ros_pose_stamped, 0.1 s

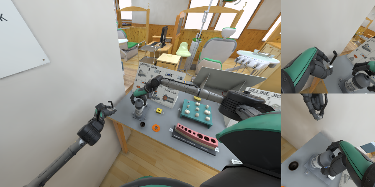R 504 -172 140, 0 -2 -100, 61 79 -2, 59, tips 15 10 125, 23 83 126, 6 84 126, -10 40 66, -21 39 59. L 479 1 179, 44 -70 -57, -85 -53 -1, 9, tips 15 -31 124, 15 -65 125, 7 -45 65, -10 -42 58, -22 -41 53. Base. Head -20 40. Camera 86 -29 612, 71 -26 -65, -34 -94 0
right_pose: {position: {x: 0.5044, y: -0.1721, z: 0.1398}, orientation: {x: 0.323, y: 0.946, z: -0.009, w: 0.001}}
right_gripper: {position: 0.0586}
right_thumb: {thumb_x: 0.0148, thumb_y: 0.0097, thumb_z: 0.1246}
right_index: {index_x: 0.0233, index_y: 0.0831, index_z: 0.1256}
right_middle: {middle_x: 0.0060, middle_y: 0.0835, middle_z: 0.1255}
right_ring: {ring_x: -0.0100, ring_y: 0.0401, ring_z: 0.0659}
right_little: {little_x: -0.0212, little_y: 0.0395, little_z: 0.0594}
left_pose: {position: {x: 0.4789, y: 0.0013, z: 0.1791}, orientation: {x: 0.773, y: -0.431, z: 0.409, w: 0.222}}
left_gripper: {position: 0.0093}
left_thumb: {thumb_x: 0.0146, thumb_y: -0.0306, thumb_z: 0.1243}
left_index: {index_x: 0.0150, index_y: -0.0650, index_z: 0.1252}
left_middle: {middle_x: 0.0066, middle_y: -0.0447, middle_z: 0.0646}
left_ring: {ring_x: -0.0098, ring_y: -0.0420, ring_z: 0.0578}
left_little: {little_x: -0.0215, little_y: -0.0408, little_z: 0.0525}
base: {forward: 0.0000, left: 0.0000, turn_left: 0.000}
head: {pan: -0.349, tilt: 0.699}

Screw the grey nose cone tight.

right_pose: {position: {x: 0.5044, y: -0.1705, z: 0.1402}, orientation: {x: 0.103, y: 0.995, z: -0.007, w: -0.001}}
right_gripper: {position: 0.0591}
right_thumb: {thumb_x: 0.0151, thumb_y: 0.0096, thumb_z: 0.1246}
right_middle: {middle_x: 0.0060, middle_y: 0.0837, middle_z: 0.1255}
right_ring: {ring_x: -0.0101, ring_y: 0.0401, ring_z: 0.0661}
right_little: {little_x: -0.0209, little_y: 0.0395, little_z: 0.0594}
left_pose: {position: {x: 0.4790, y: 0.0014, z: 0.1791}, orientation: {x: 0.773, y: -0.431, z: 0.409, w: 0.222}}
left_gripper: {position: 0.0000}
left_thumb: {thumb_x: 0.0149, thumb_y: -0.0366, thumb_z: 0.1227}
left_index: {index_x: 0.0160, index_y: -0.0588, index_z: 0.1240}
left_middle: {middle_x: 0.0065, middle_y: -0.0448, middle_z: 0.0641}
left_ring: {ring_x: -0.0099, ring_y: -0.0420, ring_z: 0.0577}
left_little: {little_x: -0.0212, little_y: -0.0408, little_z: 0.0527}
base: {forward: 0.0001, left: 0.0000, turn_left: 0.000}
